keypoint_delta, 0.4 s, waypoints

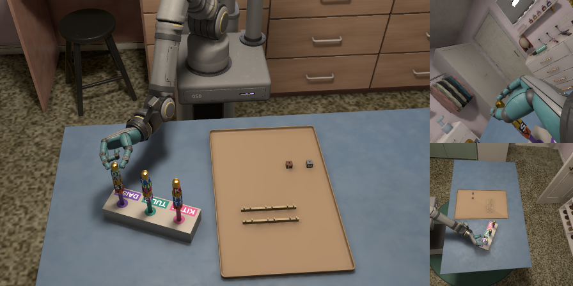R -220 832 749, 12 3 -99, -99 -1 -12, 9, tips 13 24 104, 13 54 106, 6 37 53. Base. Camera 1852, 0 71 70, 100 0 0

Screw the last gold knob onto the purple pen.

R417501459650506610666506565t500499500i499502500m500499508 B500500500
